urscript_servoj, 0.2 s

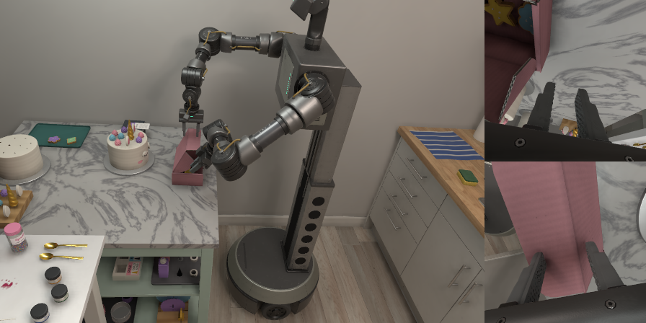R joints 89 9 -113 89 -67 0 79, 517 -84 1030, 1 0 -100, 100 2 1, 50. L joints 55 25 -87 110 -67 -68 -25, 495 109 975, 59 -9 -80, 4 100 -8, 26. Torso joints 937. Base. Camera 454 1387 1953, -11 -80 -59, -99 6 10
servoj([1.5598, 0.1509, -1.9687, 1.5449, -1.1742, -0.0070, 1.3756]) # right
rq_move(139) # right
servoj([0.9622, 0.4316, -1.5215, 1.9260, -1.1649, -1.1862, -0.4332]) # left
rq_move(194) # left
set_torso([0.937])
set_base([0.000, 0.000, 0.0000])

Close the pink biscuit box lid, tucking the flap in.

servoj([1.5390, 0.1742, -1.9731, 1.6299, -1.1522, -0.1046, 1.4295]) # right
servoj([1.0604, 0.4931, -1.4109, 1.7647, -1.1373, -0.7470, -0.5950]) # left
rq_move(141) # left
set_base([0.000, 0.000, -0.0004])
